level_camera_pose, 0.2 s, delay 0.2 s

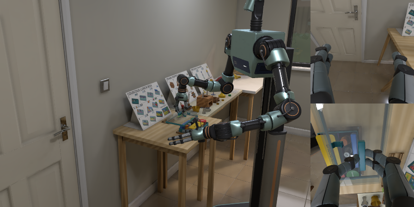R 176 669 1917, -3 100 2, -85 -4 53, 7, tips 0 -13 145, 12 12 146, -12 12 147. L 108 579 1297, -82 32 48, 51 4 86, 126, tips 0 75 145, 12 -74 147, -12 -74 147. Base. Camera 1661, 0 30 95, 100 1 0
R544667729497600502415496553007t500500500i500500500m500500500 L527645574418532548551504586126t500500500i500500500m500500500 B500500500

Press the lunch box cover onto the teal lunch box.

R564670732497600502416496553000t500531481i500475487m500473486 L527645574418532547551504586126
